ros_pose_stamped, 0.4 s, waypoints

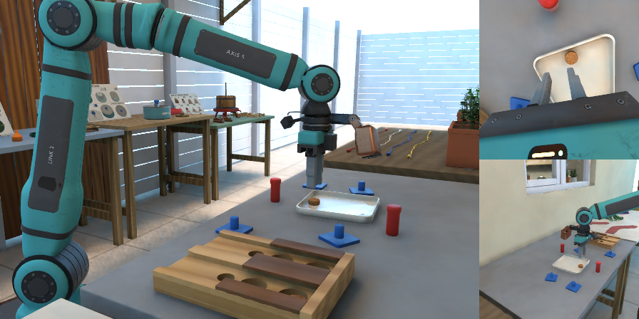R 515 441 70, 0 0 -100, -22 97 0, 30. Camera 1029 -351 304, -68 71 -19, 72 69 0
pose: {position: {x: 0.5150, y: 0.4406, z: 0.0703}, orientation: {x: -0.113, y: 0.994, z: -0.002, w: 0.000}}
gripper: {position: 0.0299}

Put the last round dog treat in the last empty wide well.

pose: {position: {x: 0.4996, y: 0.4679, z: 0.0587}, orientation: {x: -0.161, y: 0.987, z: 0.001, w: -0.003}}
